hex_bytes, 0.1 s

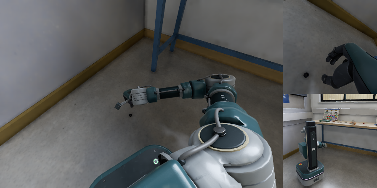R -74 610 370, 0 100 1, -51 -1 86, 34, tips 15 22 124, 24 71 125, 6 72 125, -10 40 66, -21 39 60. Base. Head -30 54. Camera 778, 0 81 58, 100 0 0

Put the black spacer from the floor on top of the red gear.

7FB802870800800800A44800800800800800800800800800800800800800800800800800800800800
